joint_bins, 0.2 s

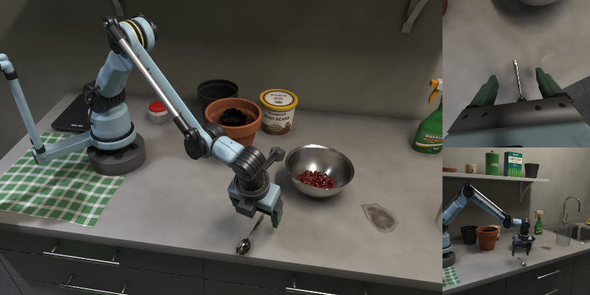R joints -12 41 127 19 94 77, 425 161 47, -14 31 -94, 91 42 0, 80. Camera 816 -229 661, -64 46 -62, 59 81 0

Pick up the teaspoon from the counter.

128 132 133 128 128 128 108
